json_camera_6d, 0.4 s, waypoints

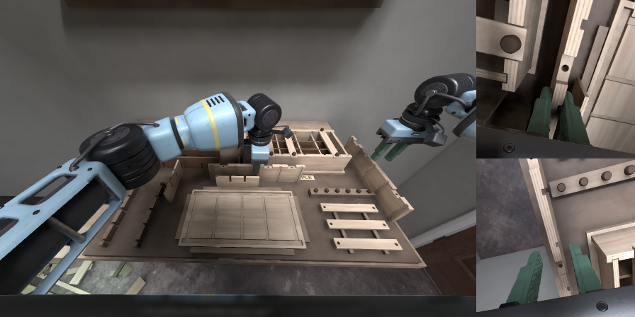R 462 -6 507, -1 70 71, -100 -2 1, 34. L 61 31 540, 0 71 70, -2 70 -71, 12. Base. Head 0 45. Camera 1368, 0 -71 -71
{"right": {"position": [0.462, -0.006, 0.507], "rotation": [-0.024, 0.712, -0.702, -1.000, -0.024, 0.010], "gripper": 0.034}, "left": {"position": [0.061, 0.031, 0.540], "rotation": [1.000, 0.014, -0.014, -0.020, 0.705, -0.709], "gripper": 0.012}, "base": [0.000, 0.000, 0.000], "head": [0.001, 0.784]}

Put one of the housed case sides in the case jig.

{"right": {"position": [0.461, -0.006, 0.507], "rotation": [-0.024, 0.712, -0.702, -1.000, -0.024, 0.010], "gripper": 0.034}, "left": {"position": [0.061, 0.008, 0.517], "rotation": [1.000, 0.014, -0.014, -0.020, 0.705, -0.709], "gripper": 0.000}, "base": [0.000, 0.000, 0.000], "head": [0.004, 0.782]}
